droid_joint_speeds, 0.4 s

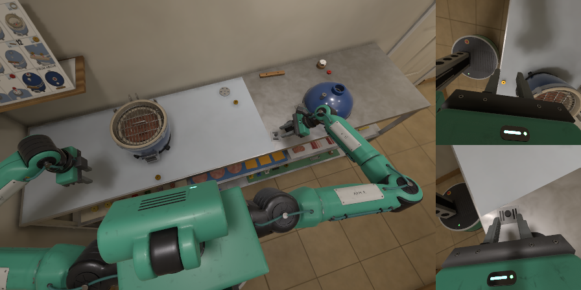R joints 113 103 -126 104 -58 67 98, 411 -516 47, 20 61 -76, 95 -30 0, 35. L joints 122 73 -99 135 -68 99 -26, 369 308 252, 0 1 -100, 100 1 0, 35. Torso joints 577. Base. Camera 45 -76 940, 40 -11 -91, -29 -96 -1

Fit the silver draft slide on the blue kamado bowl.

[-0.37, -0.13, 0.11, 0.06, 0.09, -0.33, -0.07, 0.68, 0.00, 0.00, 0.00, 0.00, 0.00, 0.00, 0.00, 0.68, -0.001, 0.000, 0.000, 0.000]
